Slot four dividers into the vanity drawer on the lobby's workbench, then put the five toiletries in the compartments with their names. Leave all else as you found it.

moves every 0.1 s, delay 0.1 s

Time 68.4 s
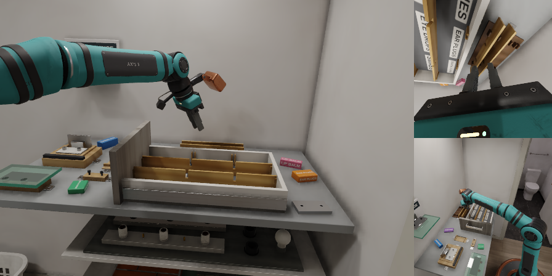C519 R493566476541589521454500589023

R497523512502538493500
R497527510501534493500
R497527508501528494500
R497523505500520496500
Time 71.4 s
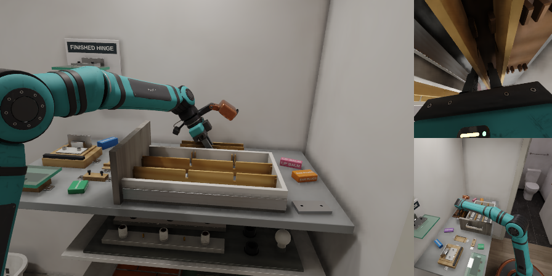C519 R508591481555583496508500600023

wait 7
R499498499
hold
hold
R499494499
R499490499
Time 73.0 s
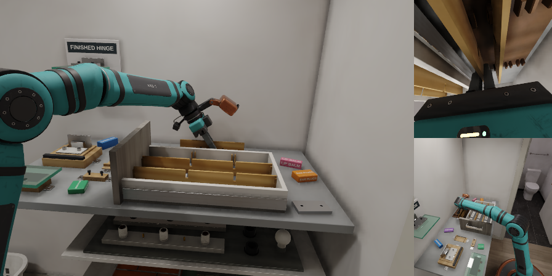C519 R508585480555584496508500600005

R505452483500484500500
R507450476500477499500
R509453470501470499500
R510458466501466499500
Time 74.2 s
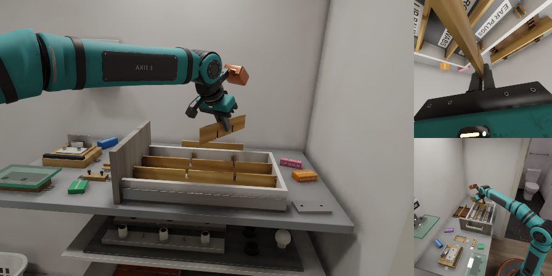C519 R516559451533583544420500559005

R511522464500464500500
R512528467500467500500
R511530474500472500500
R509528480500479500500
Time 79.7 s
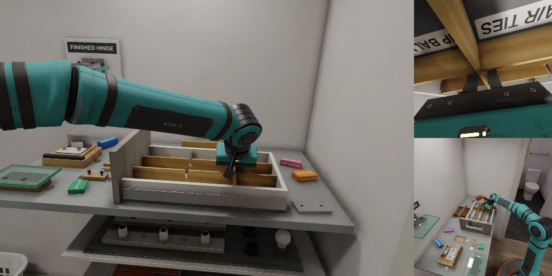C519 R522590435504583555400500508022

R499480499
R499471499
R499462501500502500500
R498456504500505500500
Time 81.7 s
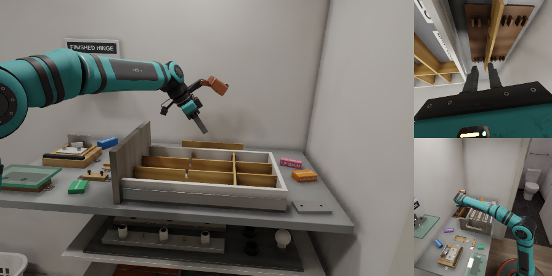C519 R497572485555583507487500599022

R484523516500518500500
R490516508500511500500
R495509502
hold
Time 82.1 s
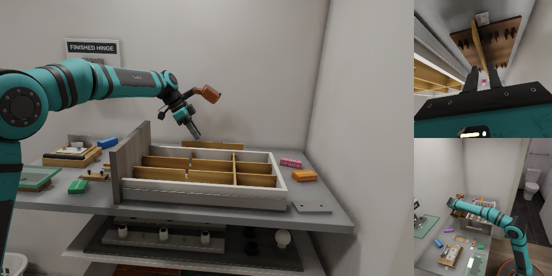C519 R493579490556583496507500600022

hold
hold
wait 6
R502499499
R506501499
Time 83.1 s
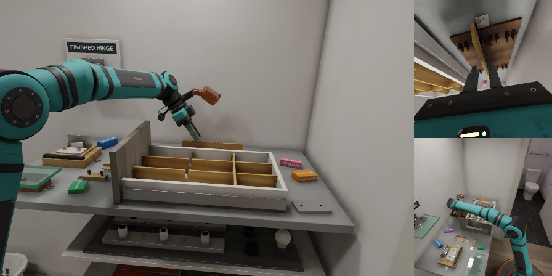C519 R493580490556583496508500600022

R513504499
R519508498
R525513497
R528518497
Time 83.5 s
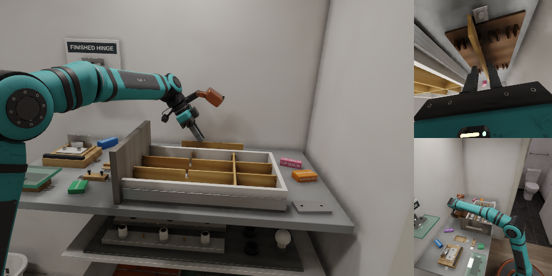C519 R498583490556583496508500600022

R527520497
R524519497
R518514497
R512510498
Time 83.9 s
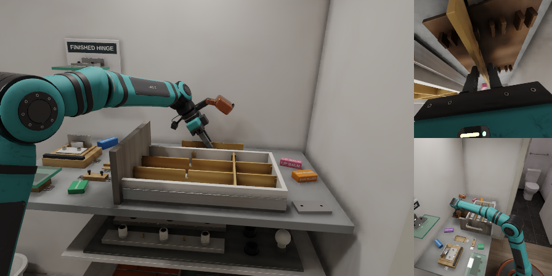C519 R506589490556583495508500600022

hold
hold
R500499499
R499498499500500500478
hold
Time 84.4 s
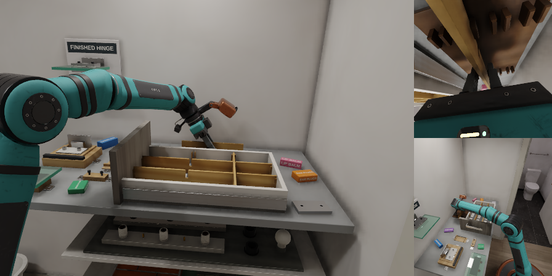C519 R508591489556583496508500600022

hold
hold
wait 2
R499495499
R499491499
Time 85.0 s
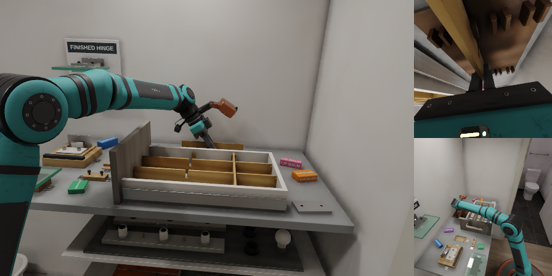C519 R508591489556583496508500600005

R499482499
R499475498
R498468495500496500500
R496464489500491500500
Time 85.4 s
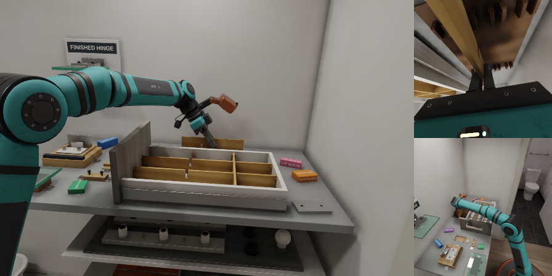C519 R508586489556583496508500600005

R492464481500483500500
R489466473500477500500
R486471467501471499500
R484475462501467499500
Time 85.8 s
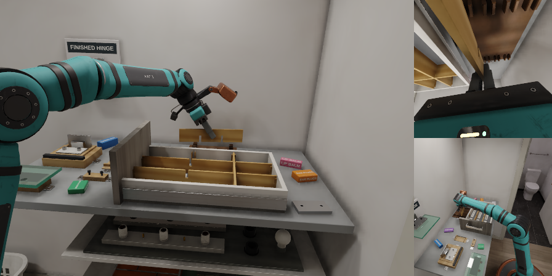C519 R506575483555583506489501599005

R483479459501464500500
R482483458501463500500
R482487458501463500500
R481490458500463500500
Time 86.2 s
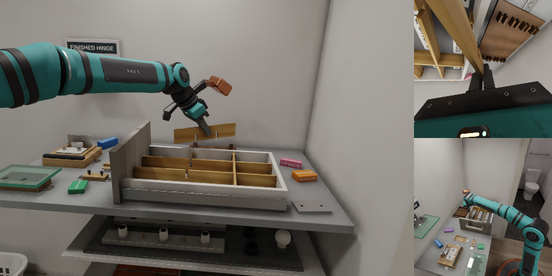C519 R501569470549583528450500587005

R481493458500463500500
R480496457500463500500
R480499457500463500500
R480502456500464500500
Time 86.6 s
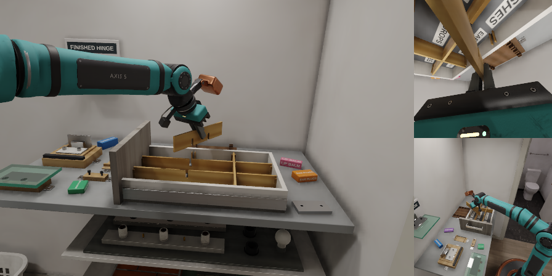C519 R494568455531583547416500555005

R480506458500465500500
R481510460500467500500
R484513467500472500500
R487515474500478500500
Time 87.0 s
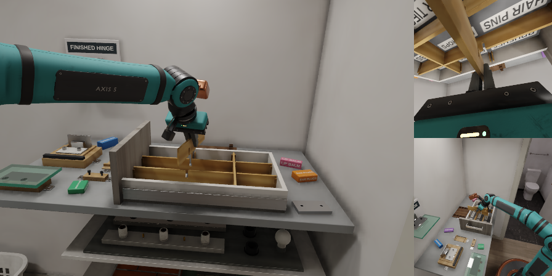C519 R488571442512583555402501521005

R492513484500486501500
R495511491
hold
R498502498
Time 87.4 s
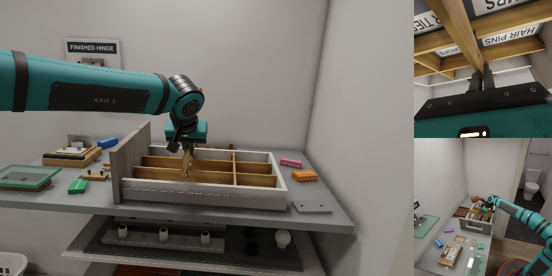C519 R487575438505583556400500509005

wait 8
R499499499
hold
R500501499
R499503499
R499505499
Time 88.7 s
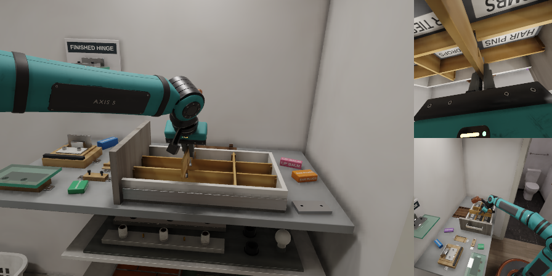C519 R487575438504583556400500509005

R499506499
R499506499
R499506499
R499506499
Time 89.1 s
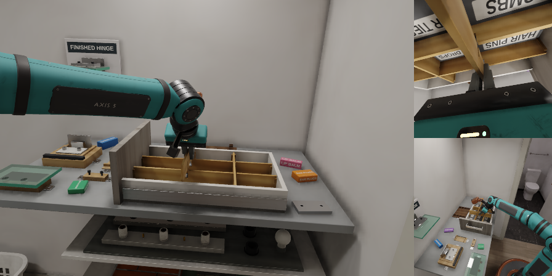C519 R487578438504583556400500509005

R499506499
R499506499
R499506499
R499506499
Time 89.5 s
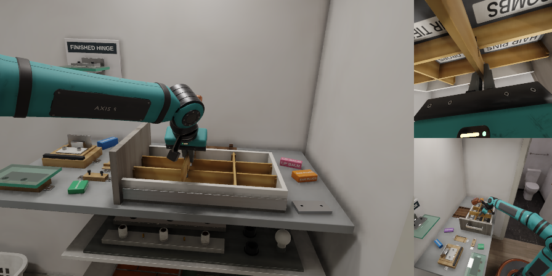C519 R487580438504583556400500508005

R499506499
R499506499
R499506499
R499506499
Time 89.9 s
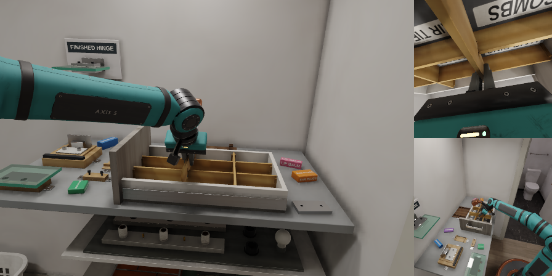C519 R487583438504583556400500509005

R499506499
R499506499
R499506499
R499506499
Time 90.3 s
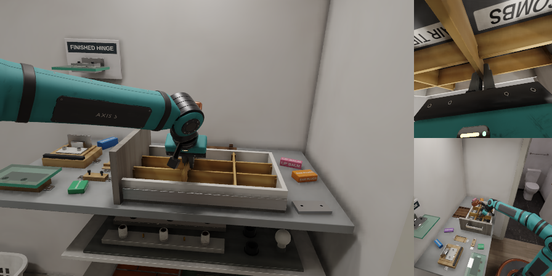C519 R487585438504583556400500509005

R499506499
R499506499
R499506499
R499506499
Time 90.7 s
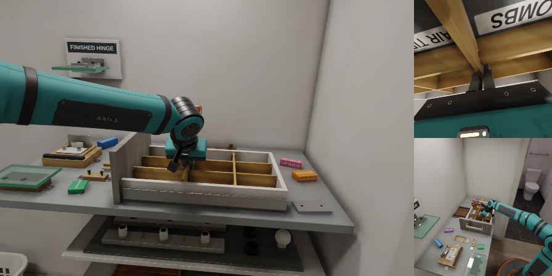C519 R487588438504583556400500508005

R499506499
R499505499
hold
hold
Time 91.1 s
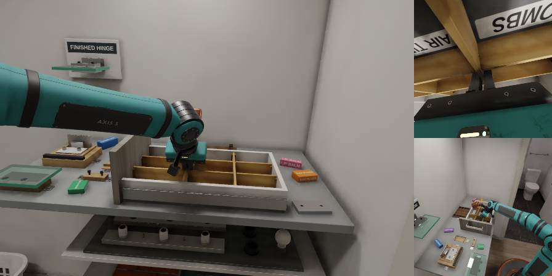C519 R487590438504583556400500508005

hold
hold
R499499500500500500517
hold
hold
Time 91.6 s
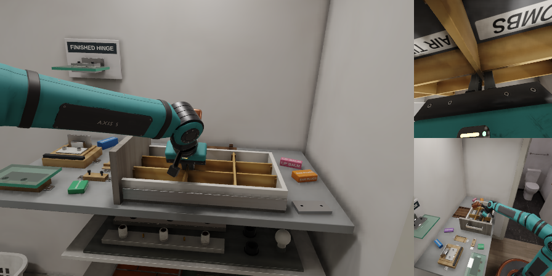C519 R487590438504583556400500509018

R499499499
hold
hold
hold
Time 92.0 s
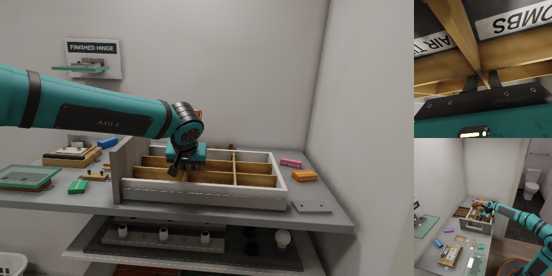C519 R487590438504583556400500509022

hold
R499494499
R499489499
R499479499
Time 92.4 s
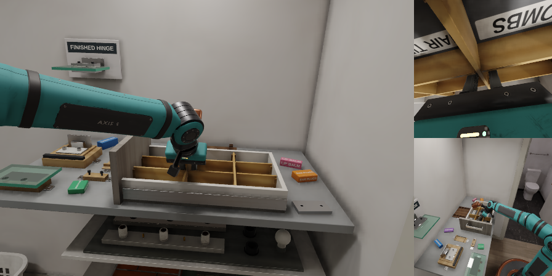C519 R487589438504583556400500508022

R498469499
R497458497
R495451493500499499500
R490446485499498499500
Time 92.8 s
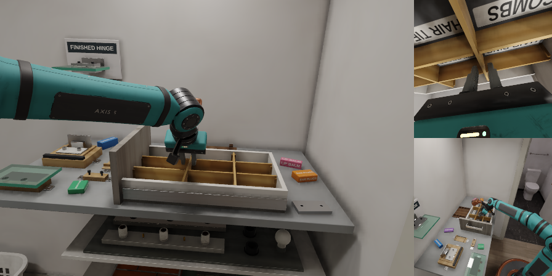C519 R486578437504583556400500508022

R483444476499496500500
R473445465498493500500
R464451456498490500540
R455460449497488500540
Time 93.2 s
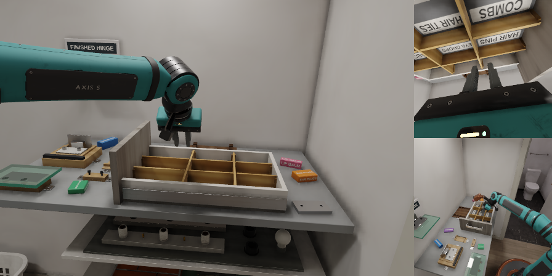C519 R481562429502584555400500503023

R450470446497488500540
R445481444496489500526
R443490445497491500500
R444498449498493500500
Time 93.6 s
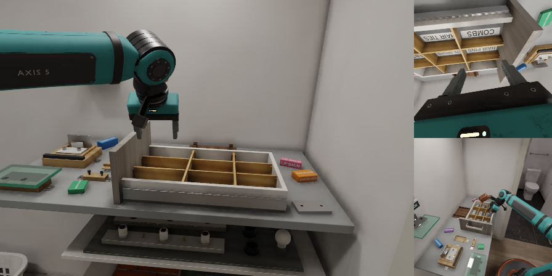C519 R462553410495586551401501489080

R450503455
R462506466
R474506476499499501500
R486504486
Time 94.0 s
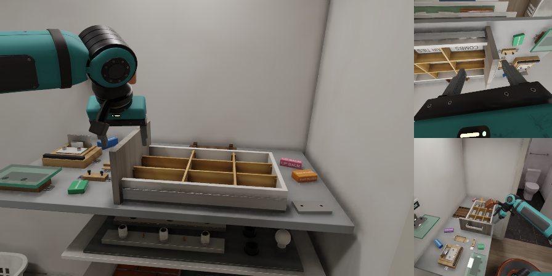C519 R449554399493586551401501486080

hold
hold
hold
hold
R500499499
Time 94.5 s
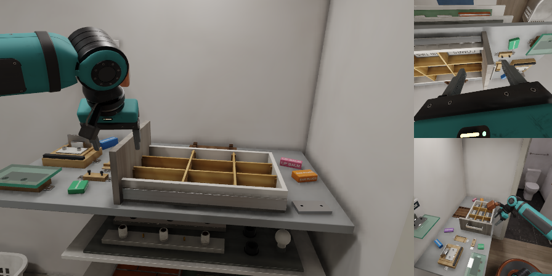C519 R447555396492586550401500485080

hold
R501500499
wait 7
R494497501500500500488
R486494504
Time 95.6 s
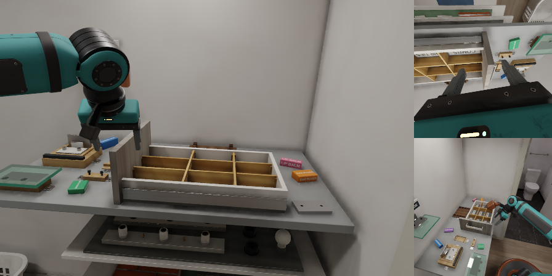C519 R447555396492586550401500485080

R472491510
R460491515499500499500
R450495520498500499500
R444501524498499499500
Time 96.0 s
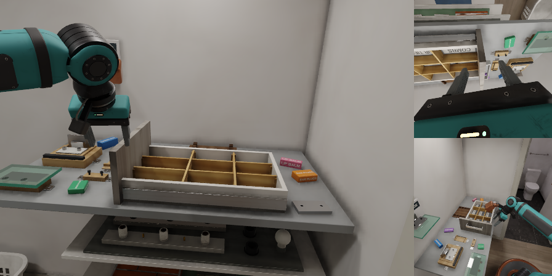C519 R438553400493587549401500486068

R444514526498499500500
R447529528498499500500
R453546527498499501500
R461558525498499500500
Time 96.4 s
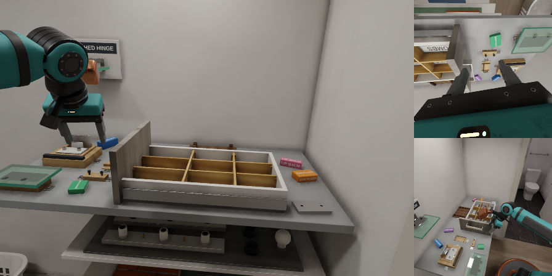C519 R422557408494588546401501485068

R469563521
R476561517499499500500
R483551512
R489538508
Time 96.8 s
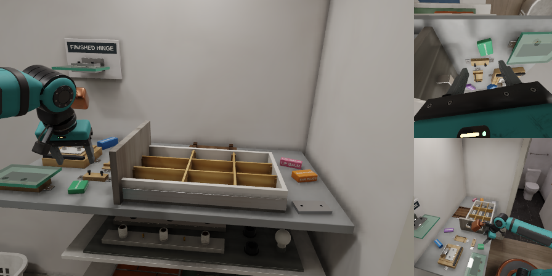C519 R411576415494589544401501484068

R494523504
hold
hold
hold
